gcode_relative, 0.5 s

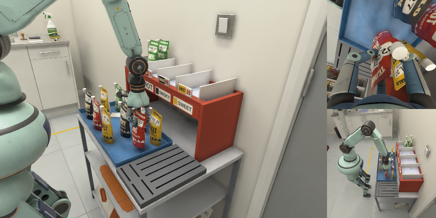R 417 -98 131, 0 0 -100, 100 1 0, 20, tips 0 -17 147, 15 9 147, -17 9 146. Base. Camera 57 -773 571, 52 73 -44, 82 -58 2

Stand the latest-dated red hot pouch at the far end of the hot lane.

G91 G1 X-1.0 Y9.4 Z110.2 A0.0 B0.0 C0.0 S3.5
